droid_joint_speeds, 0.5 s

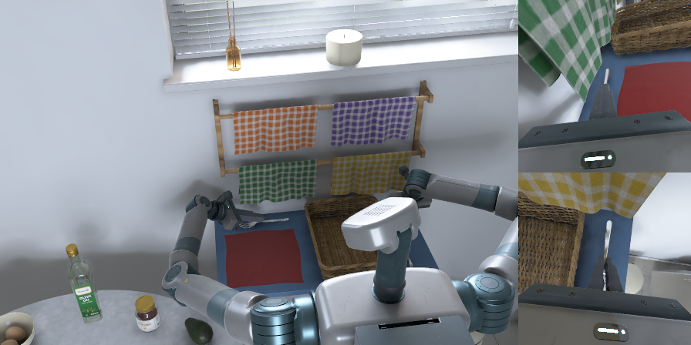R joints 83 46 -89 102 63 -73 59, 716 -267 55, 42 0 -91, 1 -100 0, 6. L joints 59 35 -50 58 110 -63 -78, 814 216 39, 31 -79 -53, -95 -28 -15, 0. Torso joints 613. Base. Camera -752 311 1364, 81 -5 -58, -10 -99 -5

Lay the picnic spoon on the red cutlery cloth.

[0.04, 0.05, 0.03, 0.13, 0.04, -0.06, 0.01, 1.00, 0.04, -0.02, -0.02, -0.05, -0.01, -0.06, 0.02, 0.88, 0.000, 0.000, 0.000, 0.000]
